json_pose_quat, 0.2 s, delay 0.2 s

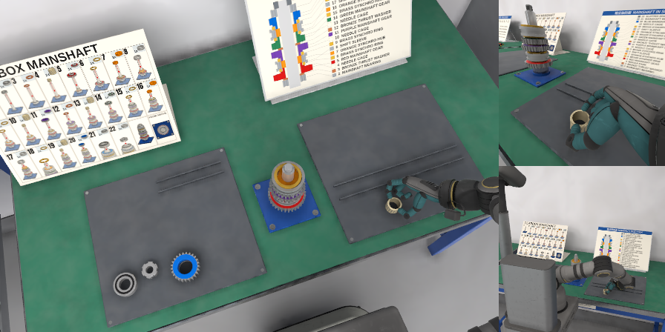R 380 -211 17, -11 64 -76, 98 17 0, 17, tips 14 18 91, 15 58 92, 5 37 55. Base. Camera 151 165 983, 41 -9 -91, -31 -95 -5
{"arm": {"position": [0.380, -0.211, 0.017], "rotation": [0.263, -0.603, -0.719, -0.222], "gripper": 0.017, "thumb": [0.014, 0.018, 0.091], "index": [0.015, 0.058, 0.092], "middle": [0.005, 0.037, 0.055]}, "base": [0.000, 0.000, 0.000]}

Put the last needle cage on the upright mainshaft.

{"arm": {"position": [0.382, -0.208, 0.028], "gripper": 0.002, "thumb": [0.014, 0.022, 0.089], "index": [0.015, 0.052, 0.090], "middle": [0.005, 0.038, 0.053]}}
